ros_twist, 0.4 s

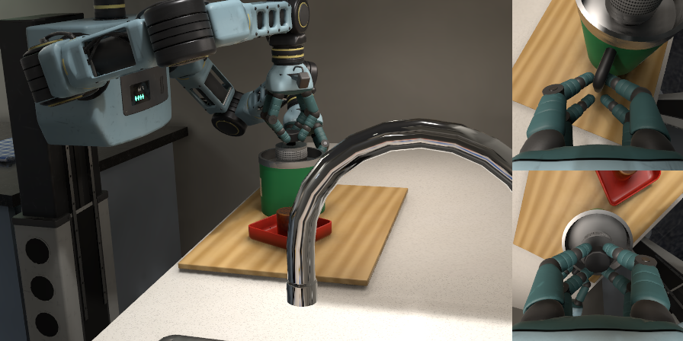R 411 4 167, 0 0 -100, -81 -58 0, 13, tips 19 -15 129, 19 15 130, -19 12 130, -19 -12 130. L 412 113 75, 23 -60 -76, -94 -35 0, 8, tips 18 12 131, 19 -12 131, -19 -12 131, -19 12 131. Camera 790 -1295 473, -32 91 -27, 95 32 -4

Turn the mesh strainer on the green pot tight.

right_twist: {linear: {x: 0.000, y: -0.001, z: -0.002}, angular: {x: -0.01, y: 0.00, z: -2.02}}
right_gripper: {position: 0.000}
right_thumb: {thumb_x: 0.000, thumb_y: 0.000, thumb_z: 0.000}
right_index: {index_x: 0.000, index_y: 0.000, index_z: 0.000}
right_middle: {middle_x: 0.000, middle_y: 0.000, middle_z: 0.000}
right_ring: {ring_x: 0.000, ring_y: 0.000, ring_z: 0.000}
left_twist: {linear: {x: 0.000, y: 0.000, z: 0.000}, angular: {x: 0.00, y: 0.00, z: 0.00}}
left_gripper: {position: 0.008}
left_thumb: {thumb_x: 0.000, thumb_y: 0.000, thumb_z: 0.000}
left_index: {index_x: 0.000, index_y: 0.000, index_z: 0.000}
left_middle: {middle_x: 0.000, middle_y: 0.000, middle_z: 0.000}
left_ring: {ring_x: 0.000, ring_y: 0.000, ring_z: 0.000}
